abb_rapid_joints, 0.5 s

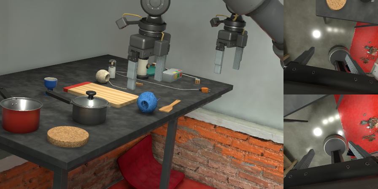R joints 145 -7 -134 104 -28 43 -157, 457 -10 241, 0 0 -100, 0 -100 0, 110. L joints -31 133 38 111 -68 32 144, 469 398 251, 6 -6 -100, 1 -100 6, 101. Torso joints 654. Camera -240 1331 555, 58 -76 -28, -77 -63 11
T_ROB_R: MoveAbsJ [145.4,-6.7,-134.0,103.5,-28.0,43.3,-157.2], vmax, fine, tool0;
T_ROB_R: g_MoveTo 110.0;
T_ROB_L: MoveAbsJ [-30.9,132.9,37.5,110.6,-68.5,32.3,144.0], vmax, fine, tool0;
T_ROB_L: g_MoveTo 100.7;
Set_torso [653.7];

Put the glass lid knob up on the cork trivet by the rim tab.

T_ROB_L: MoveAbsJ [-28.7,112.2,37.9,118.7,-57.8,19.6,147.8], vmax, fine, tool0;
T_ROB_L: g_MoveTo 82.8;
